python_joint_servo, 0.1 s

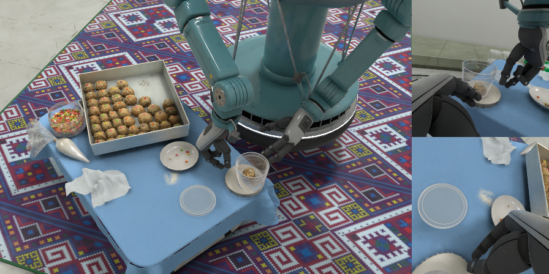R joints 33 7 -49 67 3 -73 137, 426 -96 43, 0 45 -89, 2 -89 -45, 0, tips 15 38 125, 16 56 125, 7 44 71. L joints 15 4 -51 42 29 32 40, 318 -14 39, 12 -77 -63, -99 -15 0, 92, tips 15 7 124, 21 -100 125, 4 -100 125. Torso joints 23. Camera 1102 39 851, -67 -18 -72, -28 96 2
right.servo_j([0.583, 0.126, -0.863, 1.163, 0.047, -1.278, 2.383])
right.gripper.move(0.000)
right.move_thumb(0.015, 0.038, 0.125)
right.move_index(0.016, 0.056, 0.125)
right.move_middle(0.007, 0.044, 0.071)
left.servo_j([0.259, 0.073, -0.883, 0.740, 0.503, 0.556, 0.700])
left.gripper.move(0.092)
left.move_thumb(0.015, 0.007, 0.124)
left.move_index(0.021, -0.100, 0.125)
left.move_middle(0.004, -0.100, 0.125)
torso.move(0.023)

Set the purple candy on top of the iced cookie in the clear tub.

right.servo_j([0.576, 0.192, -0.890, 1.302, 0.062, -1.349, 2.279])
right.move_thumb(0.015, 0.039, 0.123)
right.move_index(0.016, 0.054, 0.125)
right.move_middle(0.007, 0.044, 0.072)
